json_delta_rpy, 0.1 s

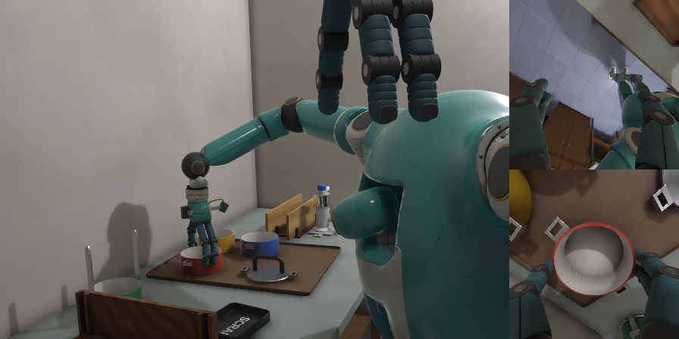R 411 -527 48, 0 -1 -100, -35 94 0, 107, tips 0 -64 145, 12 61 147, -12 60 146. L 302 409 451, 0 0 -100, 0 -100 0, 126, tips 0 75 145, 12 -74 147, -12 -74 147. Base. Camera 418 744 454, -12 -98 -15, -99 13 -4

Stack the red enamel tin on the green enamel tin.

{"right": {"grip": 0.72, "thumb": {"thumb_x": 0.0, "thumb_y": 7.3, "thumb_z": 0.1}, "index": {"index_x": 0.0, "index_y": -5.8, "index_z": 0.1}, "middle": {"middle_x": 0.0, "middle_y": -5.0, "middle_z": 0.0}}}
